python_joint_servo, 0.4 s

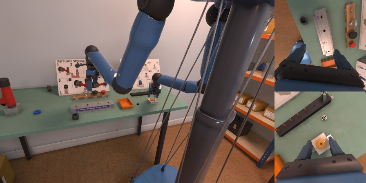R joints -13 -12 101 -24 -73 -121, 431 -220 60, 35 -31 -88, -67 -75 0, 56. L joints 3 18 95 0 -109 -136, 552 243 201, 8 0 -100, 74 -67 5, 94. Torso joints 779. Base. Camera -294 581 603, 68 -59 -43, -62 -78 8
right.servo_j([-0.234, -0.204, 1.755, -0.415, -1.276, -2.113])
right.gripper.move(0.056)
left.servo_j([0.058, 0.321, 1.663, 0.000, -1.907, -2.366])
left.gripper.move(0.094)
torso.move(0.779)
base.move(0.000, 0.000, 0.000)

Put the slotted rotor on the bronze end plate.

right.servo_j([-0.085, -0.168, 1.865, -0.345, -1.346, -2.340])
right.gripper.move(0.022)
left.servo_j([0.058, 0.322, 1.660, -0.001, -1.907, -2.365])
